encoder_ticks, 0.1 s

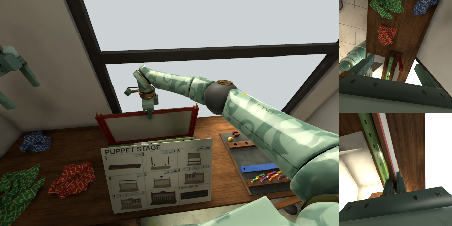R joints 80 7 -84 51 -134 104 -69, 569 -75 232, 0 0 -100, 98 -18 0, 7. L joints 118 32 -116 58 151 -113 -42, 567 306 450, 0 1 -100, 98 -18 0, 110. Torso joints 485. Base. Camera 106 -25 687, 69 -22 -69, -31 -95 0
2962,2129,1093,2624,519,3233,1262,7,3387,2413,732,2710,3762,763,1573,110,485,0,0,2048

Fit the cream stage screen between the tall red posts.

2956,2126,1091,2618,518,3228,1264,0,3387,2413,732,2711,3762,763,1573,110,485,0,0,2048
